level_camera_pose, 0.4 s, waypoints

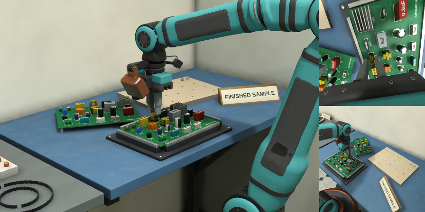R -22 535 1516, 0 100 0, 70 0 -71, 20. Base. Camera 601, 0 33 95, 100 1 0
R495634629500600500570500429020 B500500500

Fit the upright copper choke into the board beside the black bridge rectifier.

R495623629500600500570500429060
